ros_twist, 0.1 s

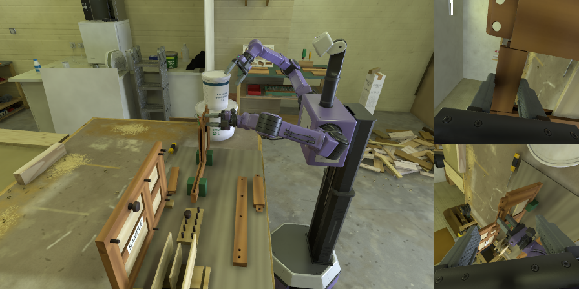R 512 -227 452, 58 42 -70, -55 -43 -72, 94. L 628 -20 286, 100 0 -1, -1 0 -100, 39. Base. Camera 453 1203 866, 9 -86 -51, -100 -10 0

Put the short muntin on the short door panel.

right_twist: {linear: {x: 0.000, y: 0.000, z: 0.000}, angular: {x: 0.00, y: 0.00, z: 0.00}}
right_gripper: {position: 0.094}
left_twist: {linear: {x: 0.005, y: 0.001, z: -0.144}, angular: {x: 0.00, y: 0.00, z: 0.00}}
left_gripper: {position: 0.029}
cmd_vel: {linear: {x: 0.000, y: 0.000}, angular: {z: 0.00}}
